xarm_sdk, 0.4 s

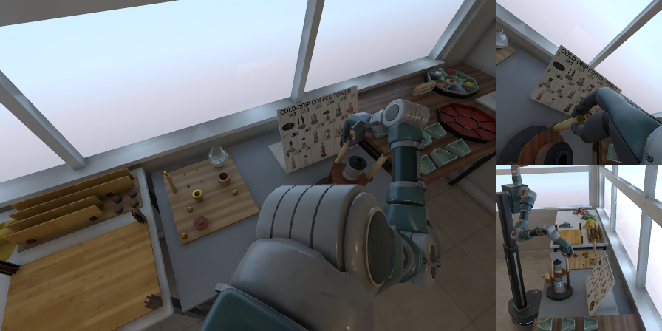R 32 -688 300, 0 -4 -100, 69 -73 2, 10, tips 15 34 124, 25 55 126, 6 62 125, -10 43 56, -22 42 51. Base. Head -61 53. Camera 84 -71 844, 29 -53 -80, -88 -48 0
arm.set_servo_cartesian([32.1, -688.3, 300.1, 178.6, 1.7, 43.2])
arm.set_gripper_position(85)
arm.move_thumb(14.7, 34.0, 124.0)
arm.move_index(24.7, 55.2, 125.5)
arm.move_middle(6.1, 62.1, 125.1)
arm.move_ring(-10.4, 43.2, 55.7)
arm.move_little(-21.9, 41.6, 50.8)
base.move(0.0, 0.0, 0.0)
head.move(-61.3, 52.8)

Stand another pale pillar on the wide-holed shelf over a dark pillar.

arm.set_servo_cartesian([31.6, -688.5, 295.5, 178.5, 1.7, 43.2])
arm.set_gripper_position(0)
arm.move_thumb(16.1, 49.2, 119.0)
arm.move_index(22.4, 47.0, 122.5)
arm.move_middle(5.9, 52.2, 121.1)
arm.move_ring(-10.1, 42.7, 55.7)
arm.move_little(-21.3, 41.1, 51.7)
base.move(-0.1, 0.0, 0.0)
head.move(-61.2, 52.8)
